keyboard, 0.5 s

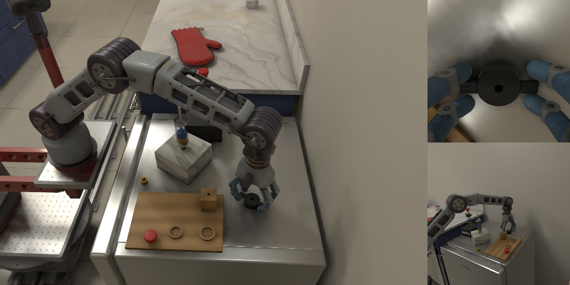R 106 723 518, 1 100 0, 84 -1 -54, 50, tips 18 -32 146, 18 34 147, -18 33 147, -18 -33 147. Base. Camera 746, 0 70 71, 100 0 0

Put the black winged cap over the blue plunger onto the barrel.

> f4 x32 thumb 0 12 -1 index 0 -15 -2 middle 0 -14 -2 ring 0 14 -2
